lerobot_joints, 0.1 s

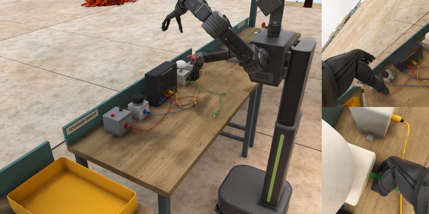R joints 54 29 -65 64 52 -65 141, 648 -190 40, 43 59 -69, -6 -74 -67, 2, tips 10 29 89, 15 50 92, 6 38 53, -8 36 47, -18 35 43. L joints -29 138 56 93 108 -72 43, 527 212 536, 0 0 -100, -100 0 0, 81, tips 13 10 103, 18 -89 104, 3 -90 105, -11 -90 102, -24 -88 86. Torso joints 795. Base. Camera -290 1558 973, 49 -71 -50, -84 -55 -3
{"right_j1.pos": 54.3, "right_j2.pos": 29.3, "right_j3.pos": -64.9, "right_j4.pos": 63.6, "right_j5.pos": 51.8, "right_j6.pos": -65.4, "right_j7.pos": 141.1, "right_grip.pos": 2, "right_thumb_x.pos": 10.3, "right_thumb_y.pos": 29.2, "right_thumb_z.pos": 89.2, "right_index_x.pos": 15.1, "right_index_y.pos": 49.7, "right_index_z.pos": 92.0, "right_middle_x.pos": 5.7, "right_middle_y.pos": 37.7, "right_middle_z.pos": 52.7, "right_ring_x.pos": -8.3, "right_ring_y.pos": 35.8, "right_ring_z.pos": 46.8, "right_little_x.pos": -18.2, "right_little_y.pos": 34.7, "right_little_z.pos": 42.7, "left_j1.pos": -28.7, "left_j2.pos": 138.3, "left_j3.pos": 55.9, "left_j4.pos": 93.2, "left_j5.pos": 107.7, "left_j6.pos": -72.4, "left_j7.pos": 43.4, "left_grip.pos": 100, "left_thumb_x.pos": 12.7, "left_thumb_y.pos": 10.3, "left_thumb_z.pos": 103.3, "left_index_x.pos": 17.7, "left_index_y.pos": -89.0, "left_index_z.pos": 104.3, "left_middle_x.pos": 3.3, "left_middle_y.pos": -89.5, "left_middle_z.pos": 105.2, "left_ring_x.pos": -10.5, "left_ring_y.pos": -90.1, "left_ring_z.pos": 102.1, "left_little_x.pos": -23.7, "left_little_y.pos": -87.9, "left_little_z.pos": 85.7, "t1.pos": 795.4, "forward.pos": 0.0, "left.pos": 0.0, "turn_left.pos": 0.0}

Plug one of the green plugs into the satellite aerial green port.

{"right_j1.pos": 54.5, "right_j2.pos": 29.6, "right_j3.pos": -65.6, "right_j4.pos": 64.0, "right_j5.pos": 52.1, "right_j6.pos": -65.0, "right_j7.pos": 141.3, "right_grip.pos": 0, "right_thumb_x.pos": 9.3, "right_thumb_y.pos": 29.2, "right_thumb_z.pos": 89.2, "right_index_x.pos": 15.0, "right_index_y.pos": 48.7, "right_index_z.pos": 92.0, "right_middle_x.pos": 5.7, "right_middle_y.pos": 38.4, "right_middle_z.pos": 53.1, "right_ring_x.pos": -8.6, "right_ring_y.pos": 35.3, "right_ring_z.pos": 47.3, "right_little_x.pos": -17.9, "right_little_y.pos": 34.8, "right_little_z.pos": 42.8, "left_j1.pos": -28.8, "left_j2.pos": 138.3, "left_j3.pos": 55.9, "left_j4.pos": 93.1, "left_j5.pos": 107.7, "left_j6.pos": -72.4, "left_j7.pos": 43.3, "left_grip.pos": 100, "left_thumb_x.pos": 12.7, "left_thumb_y.pos": 10.3, "left_thumb_z.pos": 103.3, "left_index_x.pos": 17.7, "left_index_y.pos": -89.0, "left_index_z.pos": 104.3, "left_middle_x.pos": 3.3, "left_middle_y.pos": -89.5, "left_middle_z.pos": 105.2, "left_ring_x.pos": -10.5, "left_ring_y.pos": -90.1, "left_ring_z.pos": 102.1, "left_little_x.pos": -23.7, "left_little_y.pos": -87.9, "left_little_z.pos": 85.7, "t1.pos": 795.3, "forward.pos": -0.1, "left.pos": 0.0, "turn_left.pos": 0.0}
